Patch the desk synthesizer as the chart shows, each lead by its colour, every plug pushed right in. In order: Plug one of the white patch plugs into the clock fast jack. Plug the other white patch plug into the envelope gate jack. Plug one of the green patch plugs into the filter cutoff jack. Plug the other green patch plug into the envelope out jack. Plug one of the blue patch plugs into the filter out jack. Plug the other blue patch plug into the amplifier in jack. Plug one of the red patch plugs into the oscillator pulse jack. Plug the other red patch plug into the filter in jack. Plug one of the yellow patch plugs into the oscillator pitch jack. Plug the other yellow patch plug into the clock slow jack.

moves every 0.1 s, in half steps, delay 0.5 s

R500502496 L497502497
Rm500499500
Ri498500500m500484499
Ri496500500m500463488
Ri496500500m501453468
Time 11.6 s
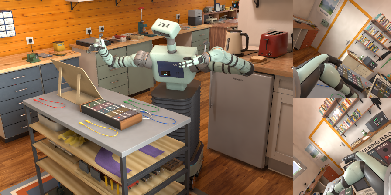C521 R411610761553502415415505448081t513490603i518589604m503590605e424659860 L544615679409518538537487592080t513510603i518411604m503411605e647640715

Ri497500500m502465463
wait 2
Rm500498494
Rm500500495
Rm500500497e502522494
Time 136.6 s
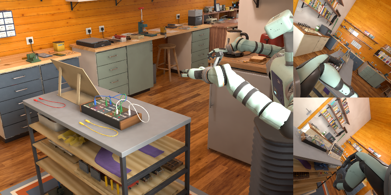C521 R594627721450587505414450509012t514522590i514556591m506537562e706620724 L544595564514518597598487488080t513510603i518411604m503411605e611618475

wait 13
B502500500
B512500500
B527499500
B541499500
B550499500
B554499500
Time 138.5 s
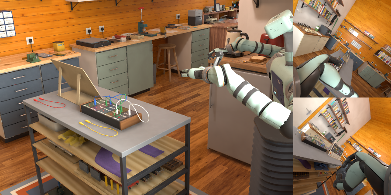C521 R594627721450587505414450509012t514522590i514556591m506537562e706620724 L544595565514518597598487489080t513510603i518411604m503411605e611618475

B552499500
B544499500
B532499500
B517499500
B506502497
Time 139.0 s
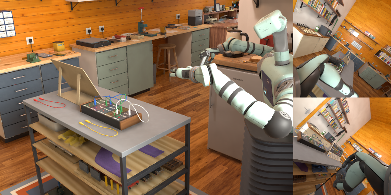C521 R578627723450587505414450509012t514522590i514556591m506537562e690620727 L528595567514518597598487489080t513510603i518411604m503411605e595618478

B504510489
B506519478
B509529468
B512538458
B515546449
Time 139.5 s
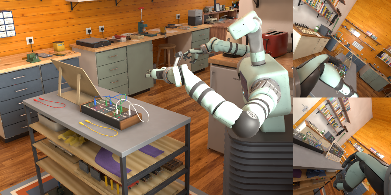C521 R556627726451587505414450509012t514522590i514556591m506537562e671620729 L507596570514518597598486488080t513510603i518411604m503411605e575618480

B517552442
B519557436
B521560431
B522563428
B522564428
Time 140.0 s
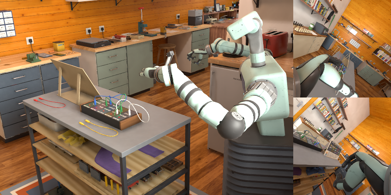C521 R564627723451587509415450518012t514522590i514556591m506537562e676620714 L499595572523518596597487479080t513510603i518411604m503411605e558618475

B522562430
B521559433
B519556437
B517550443
B515543451
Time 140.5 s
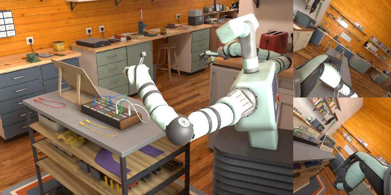C521 R581627708455587521422450538012t514522590i514556591m506537562e687620673 L481595578546518587589487456080t513510603i518411604m503411605e513618471

B512535461
B509527470
B505518481
B502508491
B500503497
